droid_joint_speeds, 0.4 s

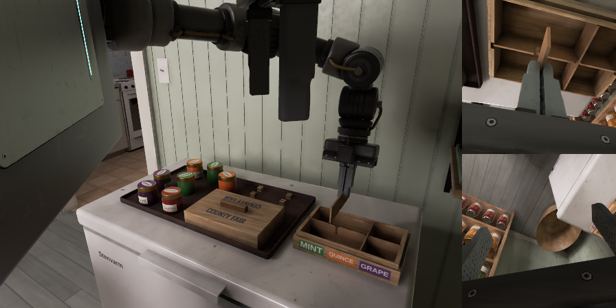R joints 124 3 -83 127 -74 32 -140, 316 -16 418, 0 0 -100, 0 100 0, 110. L joints 86 33 -109 68 -71 16 -6, 572 317 122, -14 -15 -98, 74 -67 0, 2. Torso joints 880. Camera 250 -279 459, 9 93 -34, 99 -11 -4

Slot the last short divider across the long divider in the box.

[0.00, -0.01, 0.00, 0.00, 0.00, 0.00, 0.01, 0.00, -0.17, -0.06, -0.03, -0.17, 0.13, -0.01, -0.09, 1.00, 0.000]
